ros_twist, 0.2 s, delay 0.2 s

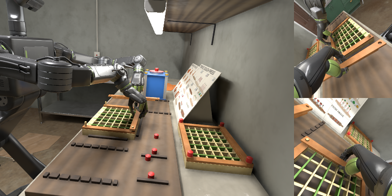R 571 3 909, 0 0 -100, 100 2 0, 18, tips 15 30 124, 24 63 126, 6 62 126, -10 42 56, -22 42 51. L 522 211 936, 0 0 -100, -2 100 0, 18, tips 16 -29 125, 24 -61 126, 6 -62 125, -10 -42 56, -22 -42 51. Base. Camera 658 -793 1232, -6 96 -28, 99 8 7

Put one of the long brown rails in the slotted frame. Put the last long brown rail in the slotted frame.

right_twist: {linear: {x: 0.001, y: 0.001, z: -0.004}, angular: {x: 0.00, y: 0.00, z: 0.00}}
right_gripper: {position: 0.003}
right_thumb: {thumb_x: -0.002, thumb_y: -0.012, thumb_z: 0.003}
right_index: {index_x: 0.001, index_y: 0.006, index_z: 0.000}
right_middle: {middle_x: 0.001, middle_y: 0.009, middle_z: 0.004}
right_ring: {ring_x: 0.000, ring_y: 0.000, ring_z: 0.000}
right_little: {little_x: 0.000, little_y: 0.000, little_z: 0.000}
left_twist: {linear: {x: -0.011, y: -0.013, z: 0.014}, angular: {x: 0.00, y: 0.00, z: 0.11}}
left_gripper: {position: 0.003}
left_thumb: {thumb_x: 0.000, thumb_y: 0.000, thumb_z: 0.000}
left_index: {index_x: 0.000, index_y: 0.000, index_z: 0.000}
left_middle: {middle_x: 0.000, middle_y: 0.000, middle_z: 0.000}
left_ring: {ring_x: 0.000, ring_y: 0.000, ring_z: 0.000}
left_little: {little_x: 0.000, little_y: 0.000, little_z: 0.000}
cmd_vel: {linear: {x: 0.000, y: 0.000}, angular: {z: 0.00}}
